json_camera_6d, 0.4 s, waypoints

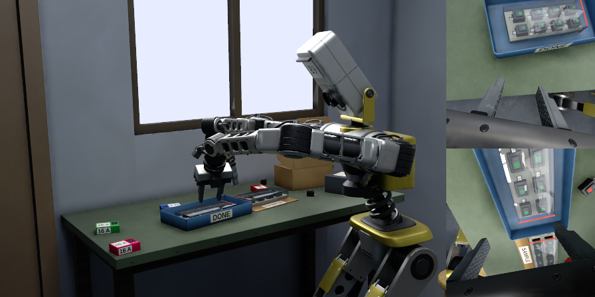R 7 111 1918, 23 92 33, -66 -10 74, 100. L -43 157 1706, -12 80 59, 96 -7 29, 50. Base. Camera 557, -3 -99 -16
{"right": {"position": [0.007, 0.111, 1.918], "rotation": [-0.716, 0.385, -0.582, -0.660, -0.104, 0.744], "gripper": 0.100}, "left": {"position": [-0.043, 0.157, 1.706], "rotation": [-0.272, -0.595, 0.756, 0.955, -0.072, 0.287], "gripper": 0.050}, "base": [0.000, 0.000, 0.000]}

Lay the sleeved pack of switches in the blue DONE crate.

{"right": {"position": [0.034, 0.108, 1.916], "rotation": [-0.716, 0.389, -0.580, -0.659, -0.100, 0.746], "gripper": 0.100}, "left": {"position": [-0.043, 0.157, 1.706], "rotation": [-0.273, -0.594, 0.757, 0.955, -0.073, 0.287], "gripper": 0.050}, "base": [0.000, 0.000, 0.000]}
